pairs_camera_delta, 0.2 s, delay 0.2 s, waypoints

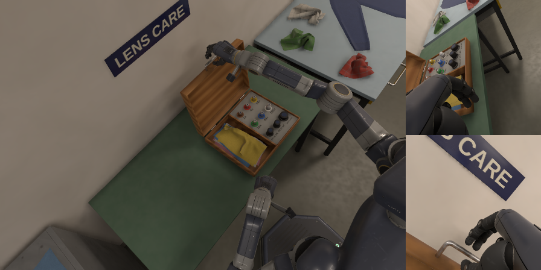R 39 -324 1132, -37 4 93, -65 -72 -23, 21, tips 15 29 125, 23 65 126, 7 65 126, -10 40 66, -21 39 60. L 257 231 1049, 11 47 87, -41 82 -39, 52, tips 15 -13 125, 24 -80 125, 6 -80 125, -10 -40 66, -21 -39 59. Base. Camera 1224, -11 -47 -87

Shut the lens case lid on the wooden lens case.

R: position x=-3 y=+0 z=+7 rotation rx=-0.2 ry=-0.1 rz=-0.4 grip=-1 thumb thumb_x=+0 thumb_y=+0 thumb_z=+0 index index_x=+0 index_y=+0 index_z=+0 middle middle_x=+0 middle_y=+0 middle_z=-1 ring ring_x=+0 ring_y=+1 ring_z=+0 little little_x=+0 little_y=+0 little_z=+0 | L: position x=+0 y=+0 z=+0 rotation rx=+0.0 ry=+0.2 rz=+0.4 grip=+1 thumb thumb_x=+0 thumb_y=+0 thumb_z=+0 index index_x=+0 index_y=+1 index_z=+0 middle middle_x=+0 middle_y=+0 middle_z=+0 ring ring_x=+0 ring_y=+0 ring_z=+0 little little_x=-1 little_y=+0 little_z=+0 | base forward=-1 left=+0 turn_left=+0.0
